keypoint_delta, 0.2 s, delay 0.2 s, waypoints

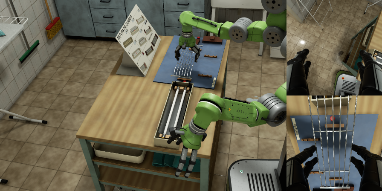R 144 1128 1609, 0 100 1, -95 -1 30, 89, tips 18 -53 147, 18 52 147, -18 51 147, -18 -53 147. L 29 972 770, -44 90 -4, -13 -1 99, 126, tips 18 74 147, 18 -74 147, -18 -74 147, -18 74 147. Base. Camera 1246, -7 65 75, 99 10 0

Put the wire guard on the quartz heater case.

R469500399489498500517501492t500505500i500493500m500492500r500508500 L500500500500500500500500500 B500500500
